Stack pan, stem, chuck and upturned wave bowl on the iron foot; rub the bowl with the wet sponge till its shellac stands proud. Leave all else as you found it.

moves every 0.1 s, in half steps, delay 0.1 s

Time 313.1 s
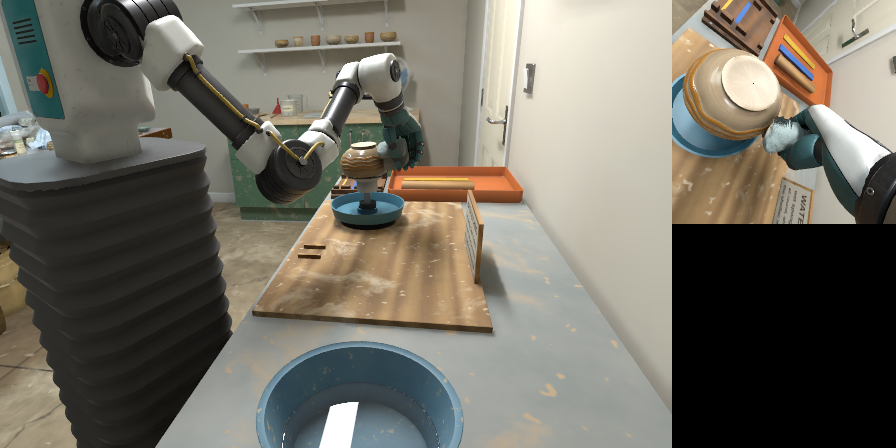C521 R534560499510596476542518589000t517546621i522559625m504555625r487551622l472554609e475545436

hold
R515482542496474493500
R529468583494448487500
R512470603497440487500
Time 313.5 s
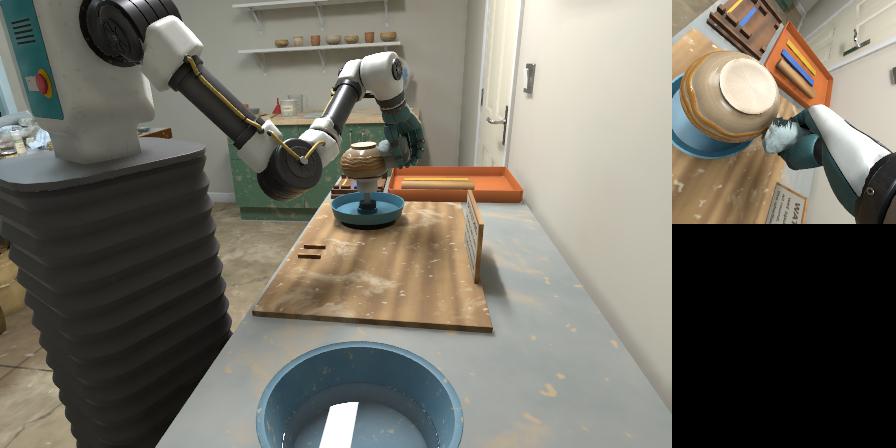C521 R538557507519595476526518595000t517546621i522559625m504555625r487551622l472554609e475545448

R489484586498452489500
R484488521499488490500
R491486455501524492500
R483490422500542494500
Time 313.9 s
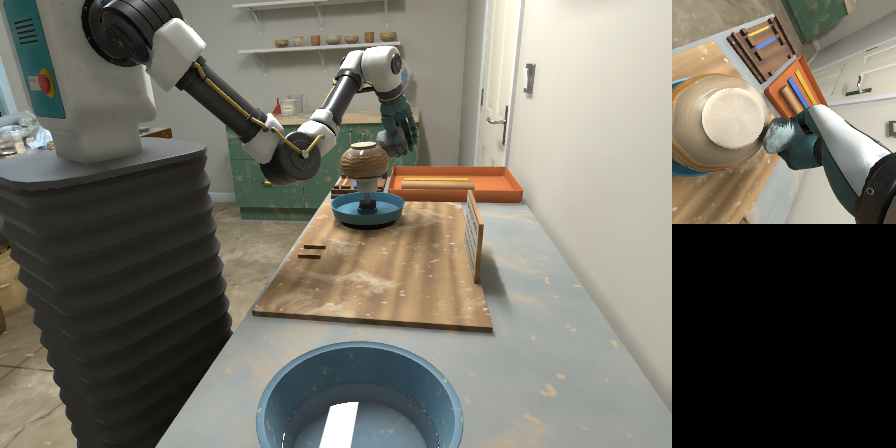C521 R537554514528593478517518597000t517546621i522559625m504555625r487551622l472554609e473545454

R477498433499538498500
R494498487498508501500
R519496544500472503500
R518502579500454506500
